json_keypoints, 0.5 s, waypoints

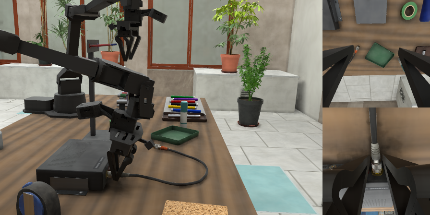R 421 -151 28, -27 0 -96, 5 -100 -1, 18. L 379 174 260, 0 2 -100, 1 100 2, 66. Camera 580 -753 313, -10 97 -22, 99 11 2
{"right": {"points": [453.2, -150.9, 143.7, 420.0, -132.0, 28.4, 421.8, -170.4, 28.0]}, "left": {"points": [379.0, 171.5, 380.1, 379.4, 217.1, 261.0, 378.4, 131.1, 259.2]}}

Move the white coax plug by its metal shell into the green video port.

{"right": {"points": [453.2, -150.7, 143.5, 420.6, -137.2, 27.9, 421.9, -165.1, 27.7]}, "left": {"points": [379.2, 171.4, 379.6, 380.0, 216.8, 260.5, 379.1, 130.9, 258.7]}}
